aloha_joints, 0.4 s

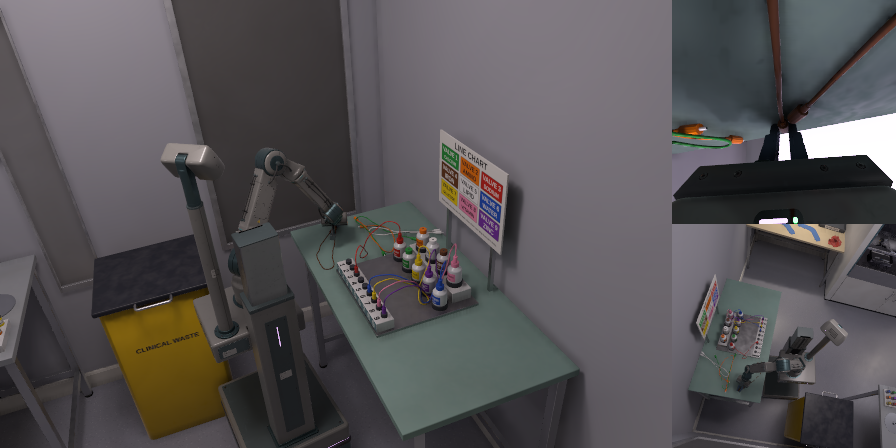R joints 56 28 -26 124 96 45 47, 284 -468 18, 63 -31 -71, 45 89 1, 12. Torso joints 427. Base. Camera -1606 340 1295, 78 -33 -53, -44 -89 -9
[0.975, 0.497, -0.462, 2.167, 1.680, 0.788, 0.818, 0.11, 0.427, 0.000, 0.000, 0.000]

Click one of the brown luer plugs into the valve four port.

[0.970, 0.505, -0.457, 2.156, 1.684, 0.784, 0.825, 0.25, 0.427, 0.000, 0.000, 0.000]
